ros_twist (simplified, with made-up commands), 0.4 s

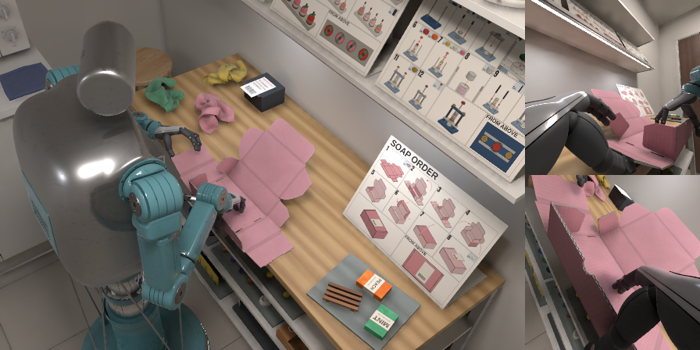R 335 -70 821, -6 -3 -100, 92 39 -7, 96, tips 16 -7 122, 21 105 125, 4 107 126. L 360 218 862, 0 -89 -46, -78 29 -56, 67, tips 15 -5 124, 22 -87 125, 4 -88 125. Base. Camera -255 -1020 2170, 42 56 -72, 81 -58 2

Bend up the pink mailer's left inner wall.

right_twist: {linear: {x: 0.000, y: 0.000, z: 0.000}, angular: {x: 0.00, y: 0.00, z: 0.00}}
right_gripper: {position: 0.095}
right_thumb: {thumb_x: 0.000, thumb_y: 0.000, thumb_z: 0.000}
right_index: {index_x: 0.000, index_y: 0.000, index_z: 0.000}
right_middle: {middle_x: 0.000, middle_y: 0.000, middle_z: 0.000}
left_twist: {linear: {x: 0.028, y: -0.151, z: 0.150}, angular: {x: 0.27, y: 0.21, z: -0.10}}
left_gripper: {position: 0.079}
left_thumb: {thumb_x: 0.000, thumb_y: 0.021, thumb_z: 0.000}
left_index: {index_x: 0.000, index_y: -0.015, index_z: 0.000}
left_middle: {middle_x: 0.000, middle_y: -0.013, middle_z: 0.000}
cmd_vel: {linear: {x: 0.000, y: 0.000}, angular: {z: 0.000}}
